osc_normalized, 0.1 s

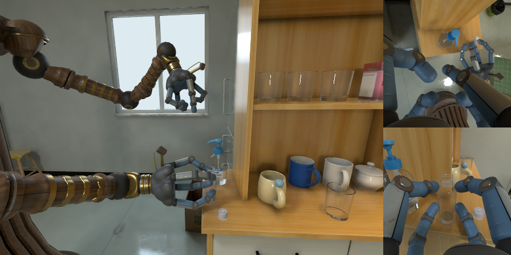R 871 -36 73, 98 17 -1, 11 -69 -71, 49, tips 0 -34 178, 33 0 179, 1 35 179, -35 -1 179. L 811 173 275, 42 -35 -84, 52 -66 54, 15, tips 0 0 179, 34 0 132, 0 -34 132, -34 0 132. Camera 860 -563 372, -8 97 -23, 100 7 -2

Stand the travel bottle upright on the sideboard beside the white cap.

[0.000, 0.000, 0.000, 0.000, 0.000, 0.000, 0.65, 0.000, 0.000, 0.000, 0.000, 0.000, 0.000, 0.000, 0.000, 0.000, 0.000, 0.000, 0.000, 0.000, 0.000, 0.000, 0.000, 0.000, 0.000, 0.85, 0.000, 0.000, 0.000, 0.000, 0.000, 0.000, 0.000, 0.000, 0.000, 0.000, 0.000, 0.000]
